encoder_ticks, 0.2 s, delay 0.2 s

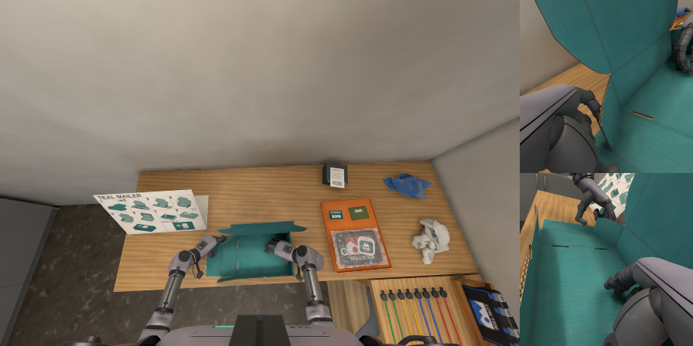R joints -27 -6 88 46 -61 -77, 142 -80 818, -23 24 -94, 55 83 8, 96, tips 15 -16 121, 26 105 125, 5 106 125, -16 106 122, -40 102 103. L joints -30 12 88 74 -41 -66, 188 203 826, -6 -36 -93, -87 48 -13, 29, tips 16 -16 108, 24 -76 109, 5 -44 74, -11 -40 66, -27 -38 59. Torso joints 706. Base. Head 0 69. Camera 216 0 1793, 36 0 -93, 0 -100 0
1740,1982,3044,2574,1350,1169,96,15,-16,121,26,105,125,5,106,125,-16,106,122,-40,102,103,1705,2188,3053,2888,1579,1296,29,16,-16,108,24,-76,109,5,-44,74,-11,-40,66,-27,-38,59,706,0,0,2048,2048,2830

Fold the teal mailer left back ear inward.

1756,1990,3005,2585,1354,1158,91,4,-5,122,26,106,125,5,106,125,-14,83,126,-40,102,103,1662,2182,3042,3110,1659,1110,29,16,-16,108,23,-77,110,5,-44,74,-11,-40,65,-27,-37,60,705,0,0,2048,2047,2830
